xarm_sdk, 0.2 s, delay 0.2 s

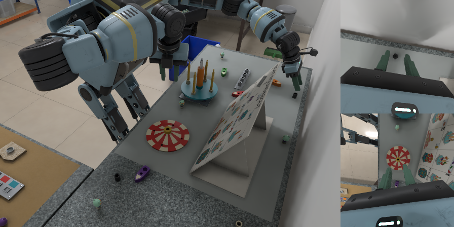R 353 -215 1074, -7 20 -98, 94 33 0, 30. L 744 266 869, 48 -1 -88, -3 -100 -1, 40. Base. Camera 687 -847 1549, -35 66 -66, 88 47 0
right.set_servo_cartesian([352.9, -214.6, 1073.5, -179.9, -12.0, 109.5])
right.set_gripper_position(236)
left.set_servo_cartesian([744.3, 265.6, 869.1, -179.5, -28.6, -2.1])
left.set_gripper_position(308)
base.move(0.0, 0.0, 0.0)

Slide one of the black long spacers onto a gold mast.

right.set_servo_cartesian([376.2, -313.4, 1099.8, -179.4, -5.3, 125.6])
left.set_servo_cartesian([746.0, 266.4, 867.4, -179.5, -29.0, -1.9])
base.move(0.1, -0.2, 0.0)
